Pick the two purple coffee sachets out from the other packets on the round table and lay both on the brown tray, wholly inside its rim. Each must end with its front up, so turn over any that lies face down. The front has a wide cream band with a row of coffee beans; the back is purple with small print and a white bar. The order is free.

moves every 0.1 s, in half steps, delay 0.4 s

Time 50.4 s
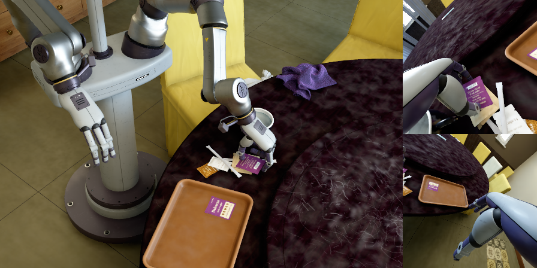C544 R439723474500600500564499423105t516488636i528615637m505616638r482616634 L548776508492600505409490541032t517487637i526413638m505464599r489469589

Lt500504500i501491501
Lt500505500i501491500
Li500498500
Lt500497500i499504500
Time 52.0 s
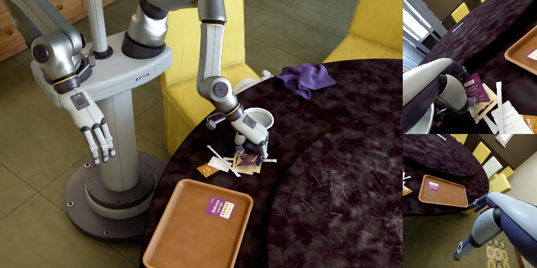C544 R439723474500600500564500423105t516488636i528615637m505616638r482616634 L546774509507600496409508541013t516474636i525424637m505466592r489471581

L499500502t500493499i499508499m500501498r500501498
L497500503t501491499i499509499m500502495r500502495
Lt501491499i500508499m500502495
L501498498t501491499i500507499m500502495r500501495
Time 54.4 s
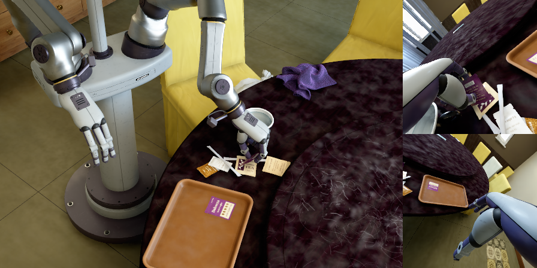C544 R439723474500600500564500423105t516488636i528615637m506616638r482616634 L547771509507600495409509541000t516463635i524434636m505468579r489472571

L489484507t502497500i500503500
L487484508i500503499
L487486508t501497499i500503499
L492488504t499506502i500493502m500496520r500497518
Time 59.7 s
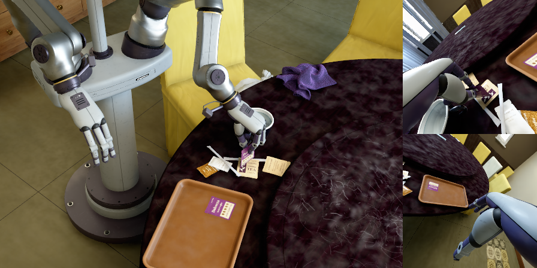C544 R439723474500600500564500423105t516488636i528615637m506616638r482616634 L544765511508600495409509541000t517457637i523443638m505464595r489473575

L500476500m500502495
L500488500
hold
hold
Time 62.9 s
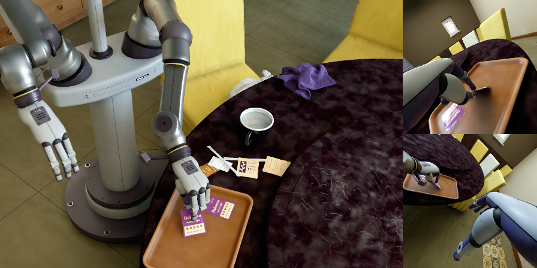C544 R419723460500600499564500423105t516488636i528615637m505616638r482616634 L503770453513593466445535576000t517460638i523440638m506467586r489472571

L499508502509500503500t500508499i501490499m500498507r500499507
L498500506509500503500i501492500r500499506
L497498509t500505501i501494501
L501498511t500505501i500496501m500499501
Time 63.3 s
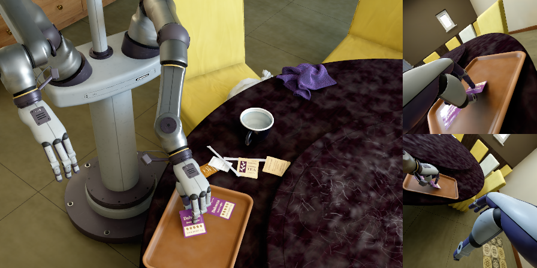C544 R419723460500600499564500423105t516488636i528615637m505616638r482616634 L503773454510596473444528578000t517465637i524434638m505466591r489471579

L498498512t500503501i500499501
L495496513t500504500i500498500m500500501
L497488514i500497500
L497484514
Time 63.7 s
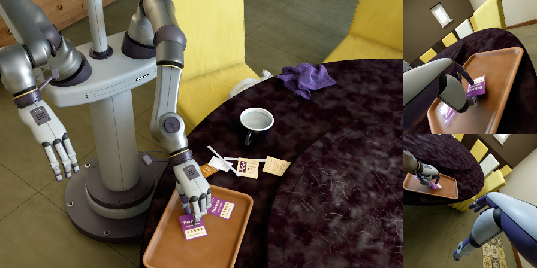C544 R419723460500600499564500423105t516488636i528615637m506616638r482616634 L502775456508597478444523580013t516473636i525423637m505464598r489470587

L497488508t500501500i500499500
hold
hold
hold
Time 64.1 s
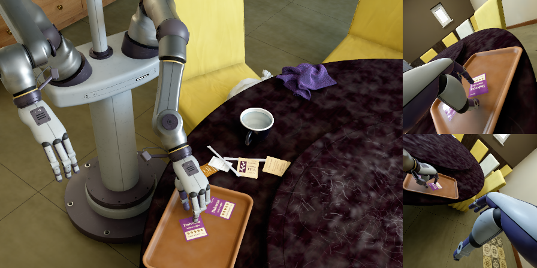C544 R419723460500600500564500423105t516488636i528615637m505616638r482616634 L502773458508597478444523580019t516477637i525420638m505464599r489470588

L524472521505490504500t500506500i500495500
L549446542509480510500t500511500i501489500
L557450549509478510500t500513500i501488500
L553478548511478510500
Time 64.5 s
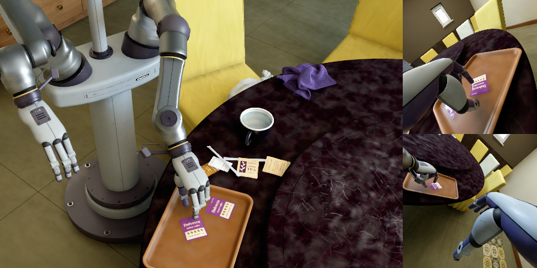C544 R419723460500600500564500423105t516488636i528615637m506616638r482616634 L501772459508597478444523580020t516478637i525419638m505464599r489470588

L554490546511474510500
L549496542513474511500
L554498546513472513500
L562500553513472513500
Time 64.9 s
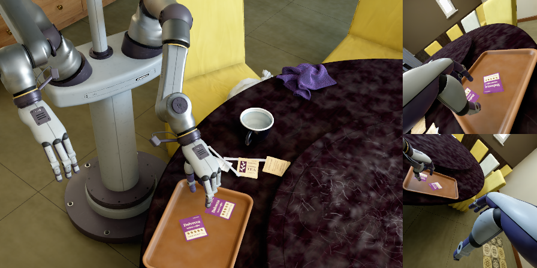C544 R419723460500600500564500423105t516488636i528615637m506616638r482616634 L509764467505598483434516574035t516488637i526409638m505464599r489470588

L567500559513472513500
L567500557513472513500
L565498556515472512500
L557500549515472512500
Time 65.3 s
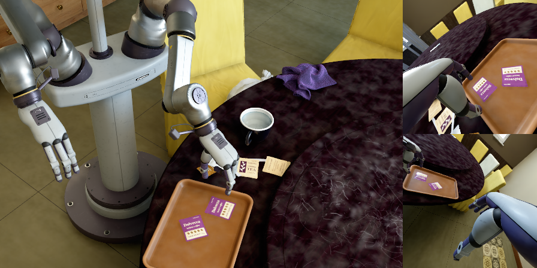C544 R419723460500600500564500423105t516488636i528615637m506616638r482616634 L519763476499600491422505562041t516493637i526406638m505464599r489470588

L551502543513472511500
L545506536511476510500
L545512541508484507500
L551520547506488506500
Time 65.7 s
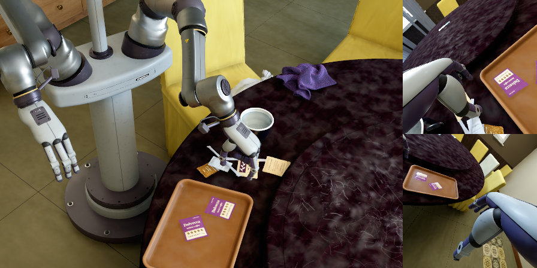C544 R419723460500600499564499423105t516488636i528615637m506616638r482616634 L534763489490599499410491543041t516493637i526406638m506464599r489470588

L552526545505490504500
L544534538505490504500
L526522524
L509510510
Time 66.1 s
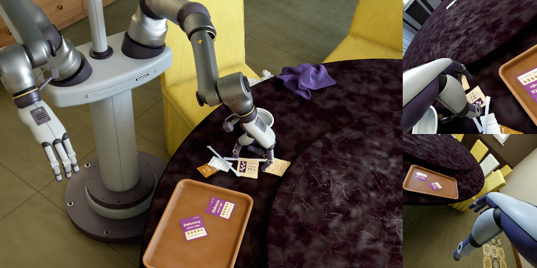C544 R419723460500600499564500423105t516488636i528615637m506616638r482616634 L545764500480598506405479523041t516493637i526406638m506464599r489470588

hold
hold
hold
L498504499
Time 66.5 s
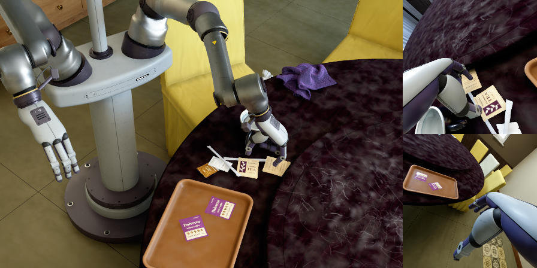C544 R419723460500600500564500423105t516488636i528615637m505616638r482616634 L555770508477597507404476516041t516493637i526406638m506464599r489470588

L496508499
L496510499
L496510499
L498508499
L500508500
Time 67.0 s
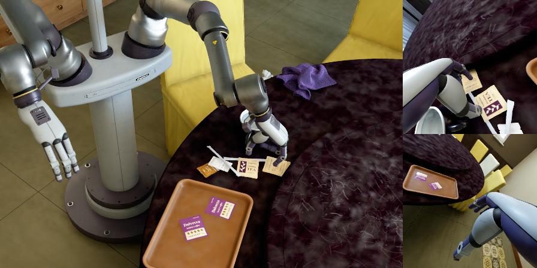C544 R419723460500600499564500423105t516488636i528615637m506616638r482616634 L554770508477597507404476516041t516493637i526406638m505464599r489470588

L499506502
L499506502
L500504500
L501506498
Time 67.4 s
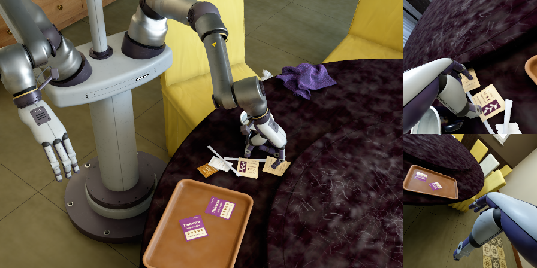C544 R419723460500600499564500423105t516488636i528615637m506616638r482616634 L554772508477597507404476516041t516493637i526406638m505464599r489470588

L501506498
L500506500
L500500500
Li500499500
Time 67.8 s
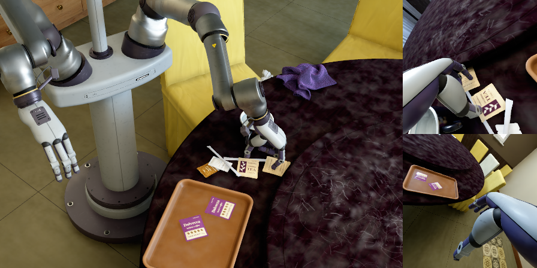C544 R419723460500600499564500423105t516488636i528615637m506616638r482616634 L554773508477597507404476516041t516493637i526406638m505464599r489470588

hold
hold
hold
hold
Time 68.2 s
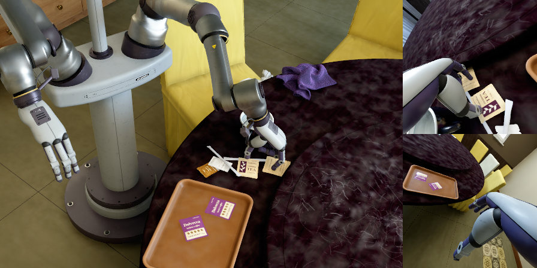C544 R419723460500600499564500423105t516488636i528615637m506616638r482616634 L554774508477597507404476516041t516493637i526406638m506464599r489470588

L498500499
L496502494i500499500
L492504487
L490504486
L487504487
L485502488
L484500490
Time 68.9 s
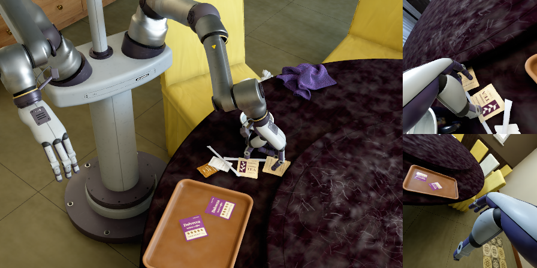C544 R419723460500600499564500423105t516488636i528615637m506616638r482616634 L553774507477597507404476516042t516493637i526406638m506464599r489470588

hold
hold
L500500500
hold
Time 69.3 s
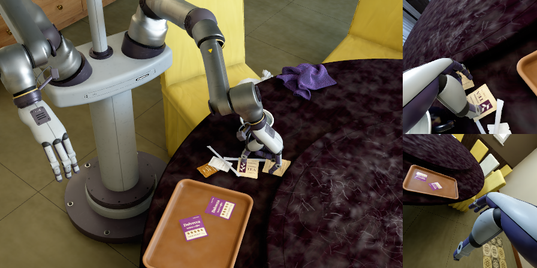C544 R419723460500600499564500423105t516488636i528615637m505616638r482616634 L551775504477597507404476516042t516493637i526405638m505464599r489470588

hold
L500492500
L503486503
L508488513
L515494524
L521496532
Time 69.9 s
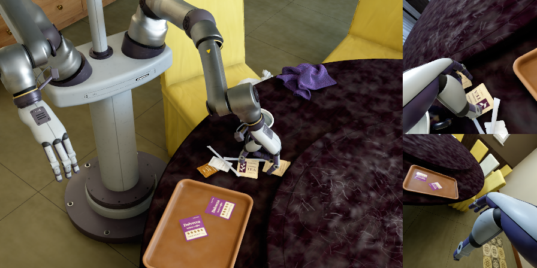C544 R419723460500600499564500423105t516488636i528615637m505616638r482616634 L550774504477597507404476516042t516493637i526405638m506464599r489470588

L522500533
L516502522
L508504509
L503504503
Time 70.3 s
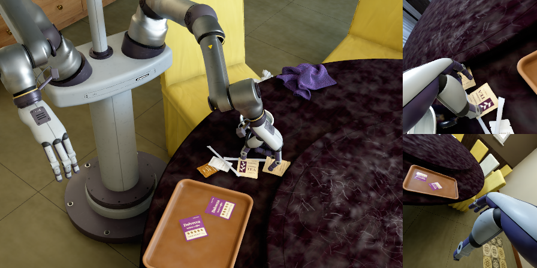C544 R419723460500600500564500423105t516488636i528615637m506616638r482616634 L551772506477597507404476516042t516493637i526405638m506464599r489470588

hold
hold
hold
L500502500
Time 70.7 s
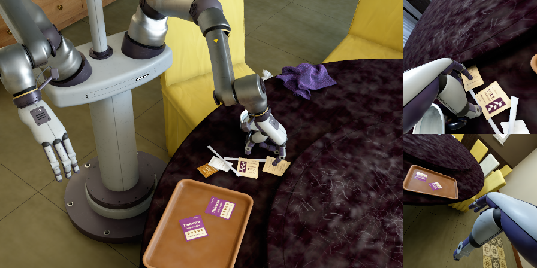C544 R419723460500600500564500423105t516488636i528615637m505616638r482616634 L555773511477597507404476516042t516493637i526405638m506464599r489470588

L500506500
L500506500
L500506500
L500506500
L500500500i500501500
Li500500501
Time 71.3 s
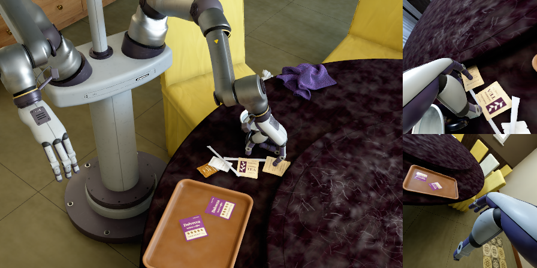C544 R419723460500600499564500423105t516488636i528615637m506616638r482616634 L555773511477597507404476516042t516493637i526405638m506464599r489470588

hold
Li500499500
hold
hold
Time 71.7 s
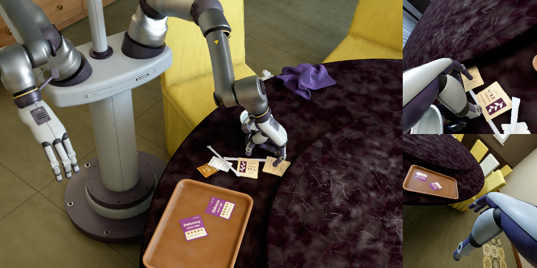C544 R419723460500600499564500423105t516488636i528615637m506616638r482616634 L555774511477597507404477516041t516493637i526406638m505464599r489470588

hold
L499502502
L499504502
L496504501
L494504500
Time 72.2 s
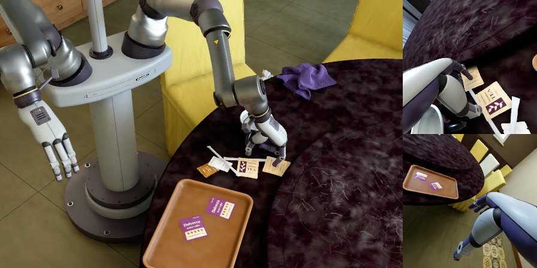C544 R419723460500600499564500423105t516488636i528615637m505616638r482616634 L555774511477597507404476516042t516493637i526406638m505464599r489470588

L490504499
L487504500
L486504497
L485504495i500501500
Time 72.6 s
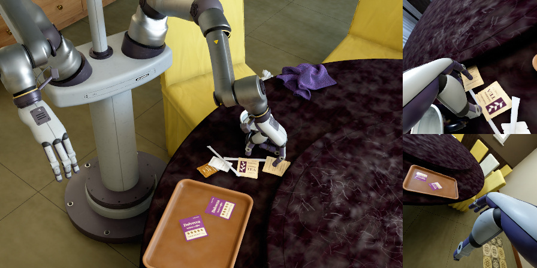C544 R419723460500600499564500423105t516488636i528615637m506616638r482616634 L555774511477597507404477516042t516493637i526405638m505464599r489470588

hold
hold
L498502499
hold
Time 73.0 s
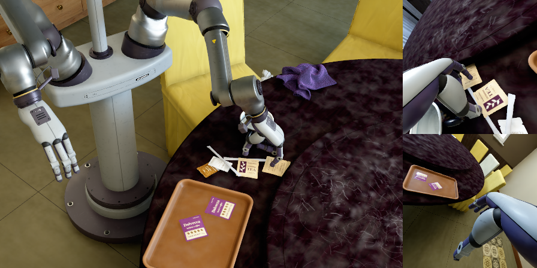C544 R419723460500600499564500423105t516488636i528615637m505616638r482616634 L553774511478597507404477516042t516493637i527405638m506464599r489470588

Li500501500
L496492501499496496500
L493482502500494487500
L487482502499494478500
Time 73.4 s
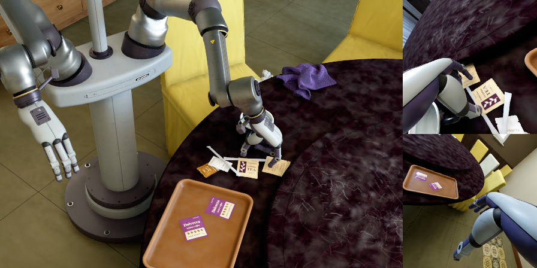C544 R419723460500600499564500423105t516488636i528615637m505616638r482616634 L551774510478597507404477516042t516493637i526405638m506464599r489470588

L484492503497494472500
L480494502496492469500
L479498499498492470500i500499500
L485498499498494480500
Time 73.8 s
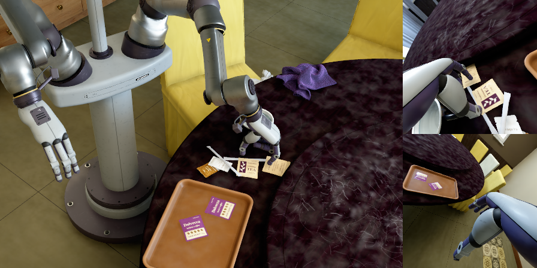C544 R419723460500600500564500423105t516488636i528615637m505616638r482616634 L550772511484599506402483514041t516493637i526406638m505464599r489470588

L494500500
hold
hold
Lt504498501i500497500
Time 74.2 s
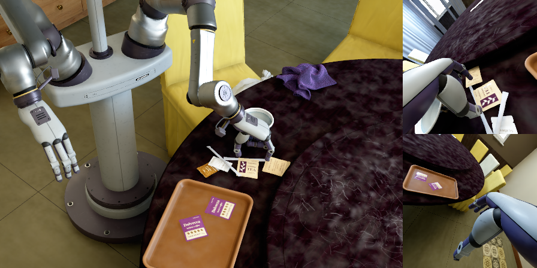C544 R419723460500600500564500423105t516488636i528615637m505616638r482616634 L548771511504600504400504509041t516493637i526406638m506464599r489470588

Lt531481500i501486499m500490516r500497507
Lt555455487i504460488m500450541r499477534
Lt554431467i505451477m500404534r494422546
Lt523422452i505460475m500384492r491391519
Lt490436456i502479483r491406487
Lt481464475i501490490
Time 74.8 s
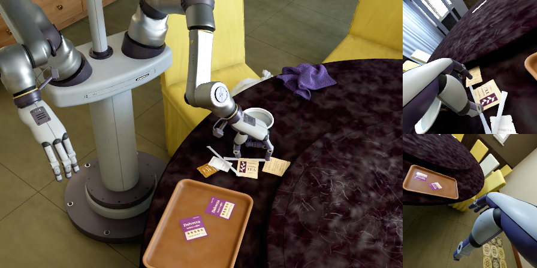C544 R419723460500600499564500423105t516488636i528615637m505616638r482616634 L547771511507600504400506508041t527488638i527400638m506462603r489469590

Lt492491494i501495495m500497498r498484488
Lt496504507i500503504m500519515r500498499
Lt492512516i499512512m500581526r504542522
Lt481517518i497525520m500621489r509601509
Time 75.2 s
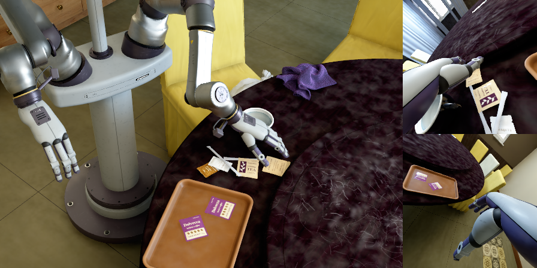C544 R419723460500600499564500423105t516488636i528615637m506616638r482616634 L547771511506600504400506508039t578400590i533348613m505341621r480362625

Lt473519513i498521516m500605456r510615467
Lt480512506m500553449r506578443
Lt489508503i499510505m500515473r502528458
Lt498503500m500504489r500505485
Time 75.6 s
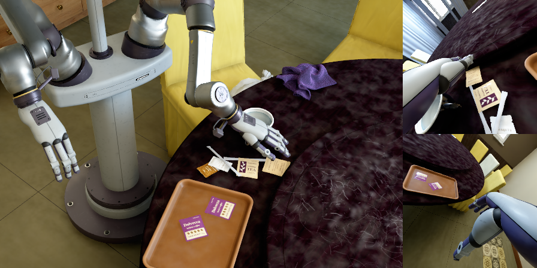C544 R419723460500600499564500423105t516488636i528615637m506616638r482616634 L547771511506600504400506508028t566392587i533347612m506349628r479349616

Lt499502499m500502492r500501492
L500502500501500498500
L500506500t500501500r500501496
L500510500t500501501
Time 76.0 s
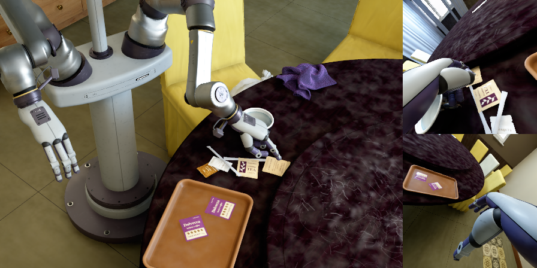C544 R419723460500600499564500423105t516488636i528615637m505616638r482616634 L547771511506600504400506508000t538411604i530370630m506470594r489473589

L502512501
L500512500500502500500
L500510500
L500510500
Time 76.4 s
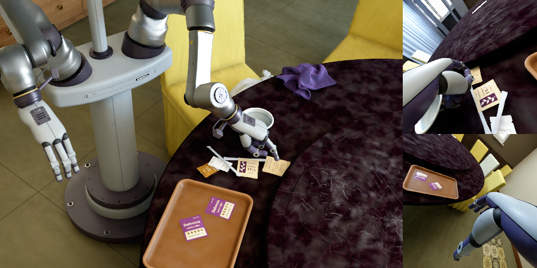C544 R419723460500600499564500423105t516488636i528615637m506616638r482616634 L547771511507600504401507508000t536414603i529376633m505472584r489475577

L500512500
L500510500
L500510500
L500510500499500497500
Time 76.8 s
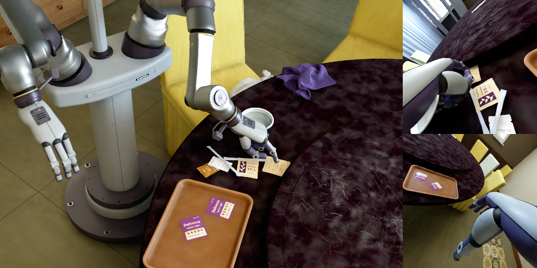C544 R419723460500600499564500423105t516488636i528615637m505616638r482616634 L547773511507600504401507508000t536414604i529376633m505472584r489476577

L502510501
L502508501
L500508500
L500508500
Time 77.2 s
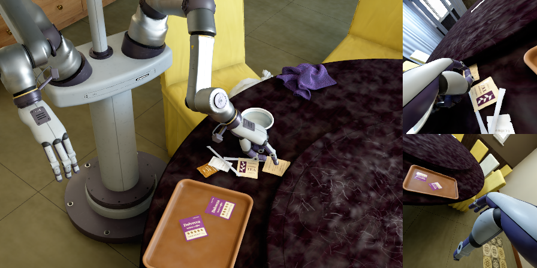C544 R419723460500600499564500423105t516488636i528615637m506616638r482616634 L547776511507600504401507509000t536414604i529376633m506472584r489476577

L500506500
L500504500
L500506500
L500506500
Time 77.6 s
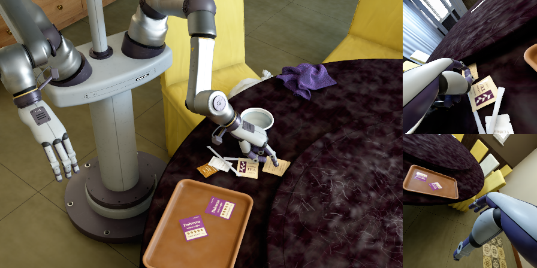C544 R419723460500600499564500423105t516488636i528615637m505616638r482616634 L547778511509600503401508509000t536414604i529376633m506472584r489476577

L500506500
L500506500
L500500500
hold
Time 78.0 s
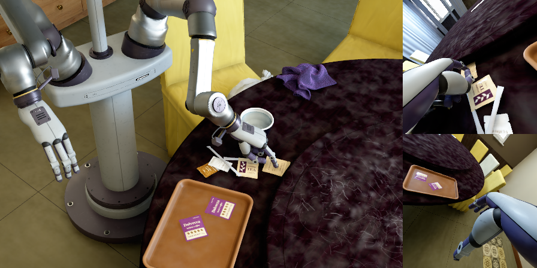C544 R419723460500600499564500423105t516488636i528615637m505616638r482616634 L547779511509600503401508509000t536414604i529376633m505472584r489476577

hold
hold
hold
hold
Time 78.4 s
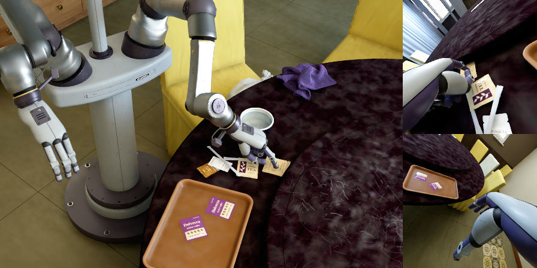C544 R419723460500600499564500423105t516488636i528615637m506616638r482616634 L547780511509600503401509509000t536414604i529376632m505472584r489476577

hold
L500502500i500500501
hold
L498504499
L496504499i500504502
L493502496i499506502
L487502494i499507502
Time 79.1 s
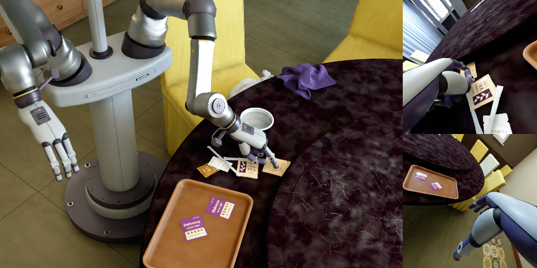C544 R419723460500600499564500423105t516488636i528615637m506616638r482616634 L547780511509600503401509509000t536414604i529375633m505472584r489476577

L486504491i500501500
L485504488
L489502490i500499499
L493502496
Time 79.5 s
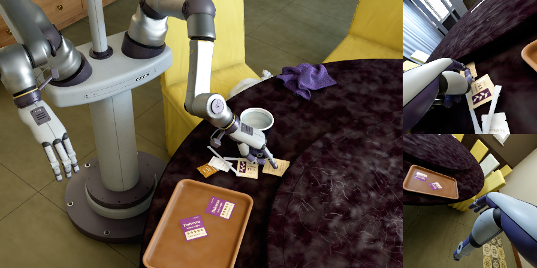C544 R419723460500600499564500423105t516488636i528615637m506616638r482616634 L546780510509600503401509508000t536414604i529376633m505472584r489476577

hold
hold
Li500502501
L500502500
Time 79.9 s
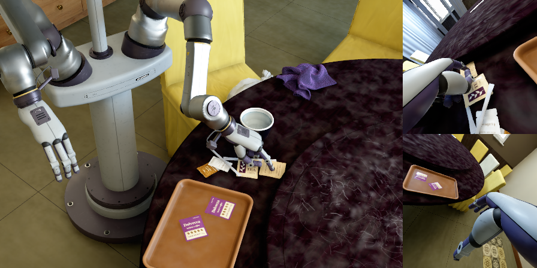C544 R419723460500600499564500423105t516488636i528615637m505616638r482616634 L544780508509600503401509508000t536414604i529375632m505472584r489476577

L497504501
L491504501i500503501
L487502500i500503502
L483502500
L478502501i500504502
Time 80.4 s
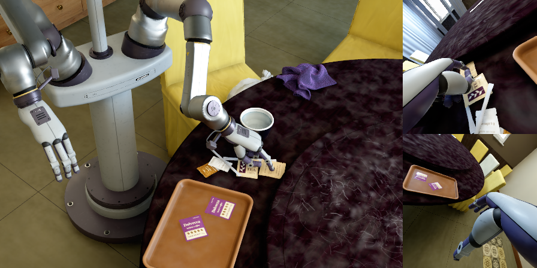C544 R419723460500600499564500423105t516488636i528615637m506616638r482616634 L544780508509600503401509508000t536414604i530375632m506472584r489476577

L478502503i500504501
L478502503i500505502
L478504503
L478502501
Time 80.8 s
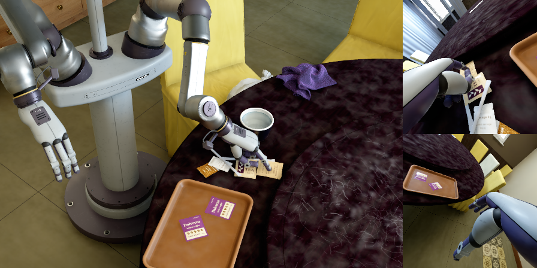C544 R419723460500600499564500423105t516488636i528615637m506616638r482616634 L541780508509600503401509508000t536414604i530374632m506472584r489476577

L485502501
Li500504502
hold
hold
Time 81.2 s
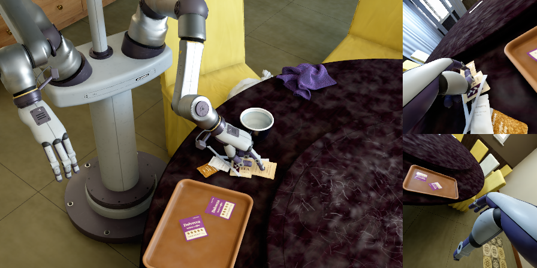C544 R419723460500600499564500423105t516488636i528615637m506616638r482616634 L536780509509600503401509509000t536414604i530375632m506472584r489476577

hold
L496504501i500504501
L492504499
L490502499i500503501
L490502499i500503501
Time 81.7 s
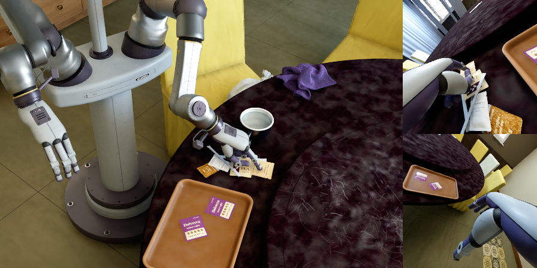C544 R419723460500600499564500423105t516488636i528615637m506616638r482616634 L535780508509600503401509509000t536414604i529375633m506472584r489476577

L489502502
L490502503
hold
hold
